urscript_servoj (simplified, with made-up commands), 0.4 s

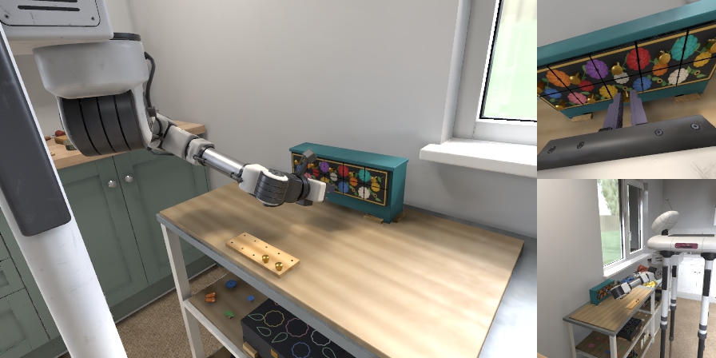R joints -62 78 124 133 16 -75 -101, 731 -36 91, 94 0 -34, 0 -100 0, 13. Torso joints 650. Base. Camera 99 -490 427, 63 69 -36, 71 -70 -8
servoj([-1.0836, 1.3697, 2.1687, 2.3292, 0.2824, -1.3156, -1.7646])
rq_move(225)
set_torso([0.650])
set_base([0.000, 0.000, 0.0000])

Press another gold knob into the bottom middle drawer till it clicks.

servoj([-1.0810, 1.3705, 2.1591, 2.3160, 0.2777, -1.2997, -1.7644])
rq_move(255)
set_base([0.000, 0.000, -0.0001])
